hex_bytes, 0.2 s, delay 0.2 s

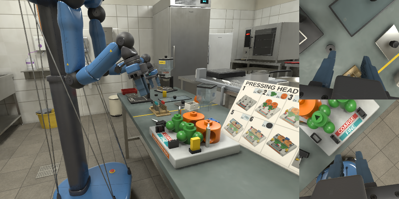R -28 174 722, 32 94 -12, -27 -3 -96, 26. L 40 276 1359, 32 94 9, 84 -24 -48, 50. Base. Camera 1208, -1 28 96, 100 3 0

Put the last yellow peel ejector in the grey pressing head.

800800800800800800B8EA197C58EB8D28517AF76E800800800
